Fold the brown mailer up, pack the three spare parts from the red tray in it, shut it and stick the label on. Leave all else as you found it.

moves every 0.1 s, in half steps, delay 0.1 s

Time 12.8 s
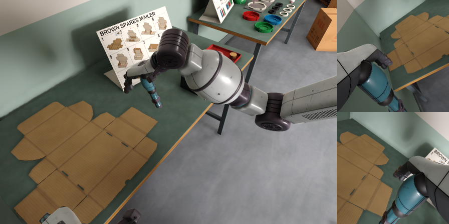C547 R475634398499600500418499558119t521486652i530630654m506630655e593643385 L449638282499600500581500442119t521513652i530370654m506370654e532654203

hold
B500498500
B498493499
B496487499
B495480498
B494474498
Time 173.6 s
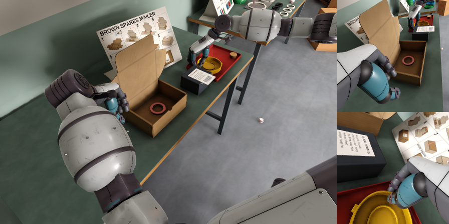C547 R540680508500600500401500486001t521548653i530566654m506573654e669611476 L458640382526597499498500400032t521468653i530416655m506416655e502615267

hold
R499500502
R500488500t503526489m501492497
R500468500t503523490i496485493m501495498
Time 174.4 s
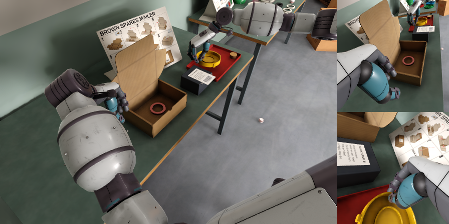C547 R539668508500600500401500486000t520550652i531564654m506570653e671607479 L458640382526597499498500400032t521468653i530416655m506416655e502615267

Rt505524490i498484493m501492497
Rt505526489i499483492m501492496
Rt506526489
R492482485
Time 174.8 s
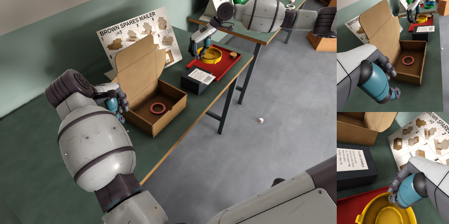C547 R540665508500600500401500486000t520550652i530564654m506570653e672606479 L458640382526597499498500400032t521468653i530416655m506416655e502615267

R477452459500498500500
R464430436500496500500
R461432418500494500500e482488509
R465448407501494498500
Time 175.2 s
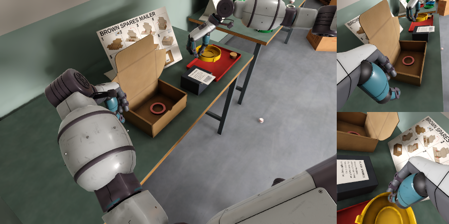C547 R536657502500600500401500485000t521550652i531563654m506570653e670605480 L458640382526597499498500400032t521468653i530416655m506416655e502615267

R471460400501494498500
R471470394498492499500
R469480393498492499500
R460484397498492499500
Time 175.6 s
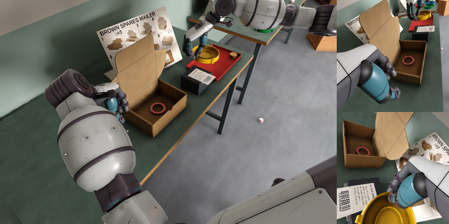C547 R530648482500600501402500480000t521550652i531563654m506570653e667605480 L458640382526597499498500400032t521468653i530416655m506416655e502615267

R448486399500494500500
R438488405500494500500
R433488407500494500500t505520492i497487494m500494497
R429490412498492499500t505519493m500494498
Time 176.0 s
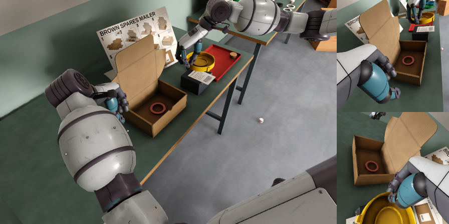C547 R520645461500600500403500476000t521550652i531563654m506570653e656610478 L458640382526597499498500400032t521468653i530416655m506416655e502615267

R424490415t505518494i498488495
R421492418500494500500
R419492419499494502500t506519493i500487495
R417494423499494502500t507522491i499485493m501493496
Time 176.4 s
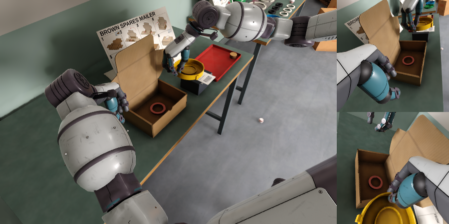C547 R506643444501600500404500472000t520550653i530564654m505570654e638614473 L458640382526597499498500400032t521468653i530416655m506416655e502615267

R417498423500496500500t507525490i499483492m501492496
R417508425502496501500t507526489i498482492
R414518428502496501500
R419538438499496502500e424506457
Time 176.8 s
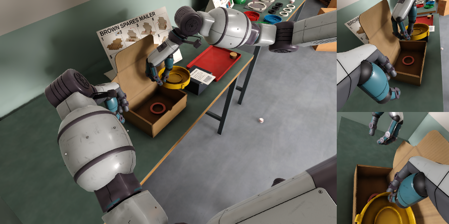C547 R489643428501600500405500468000t520550653i530564654m505570653e620616465 L458640382526597499498500400032t521468653i530416655m506416655e502615267

R426558455499496502500
R448572473
R475568488
R494560498
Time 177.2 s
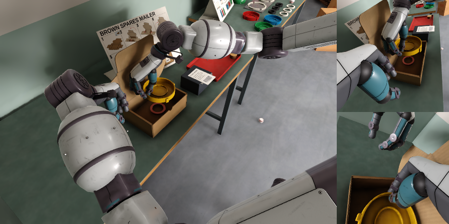C547 R475653418501600499406501466000t518550652i527564654m504570653e606618456 L458641382526597499498500400032t521468653i530416655m506416655e502615267

R503556503
R501564504
R496576505
R494574504
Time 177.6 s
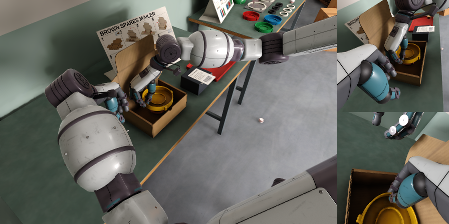C547 R474665418500600499406500466000t518550652i527564654m504570653e607622453 L458640382526597499498500400032t521468653i530416655m506416655e502615267

R497554503
R499530502502500501500t505513495i501491496m501496498
Rt501500500i500499500m500499500
R499502497t500499500i500501500m500501500
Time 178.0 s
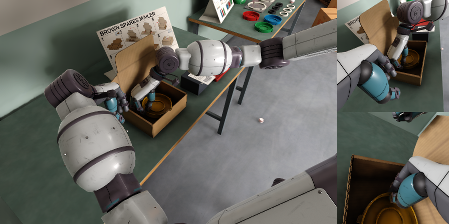C547 R473677419500600499406500466000t518550652i528564654m504570653e608625450 L458640382526597499498500400032t521468653i530416655m506416655e502615267

hold
R496502499t501500500i499502500m500501500
R496500501t501499500m500501500
R496500499t501494500i499506500m500505500
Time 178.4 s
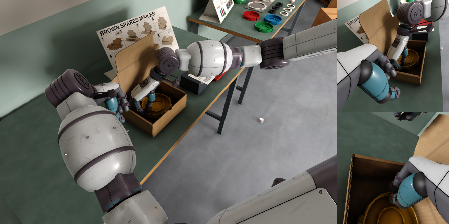C547 R472677419500600500406500466000t517549652i528565654m503572654e608625450 L458640382526597499498500400032t521468653i530416655m506416655e502615267

Rt503489500i500512499m500509500
Ri501514499m503510500
Rt503493501i501512499m504509500
Rt502492502i502510501m504506501
